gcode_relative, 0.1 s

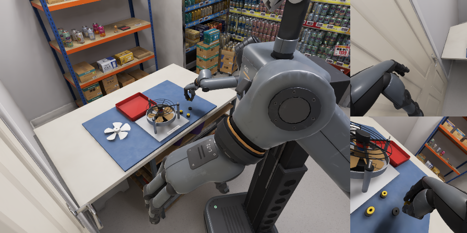R 259 -546 106, 1 2 -100, 68 -73 -1, 9, tips 17 34 124, 25 59 126, 6 60 124, -13 42 56. L 429 416 615, 0 0 -100, -100 0 0, 96, tips 17 13 122, 29 -106 123, 6 -107 125, -18 -107 121. Base. Camera 459 601 946, -6 -76 -65, -99 12 -5

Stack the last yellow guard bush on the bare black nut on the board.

T1 G91 G1 X-0.1 Y-0.3 Z-8.6 A0.2 B-0.1 C-1.4 S0.0
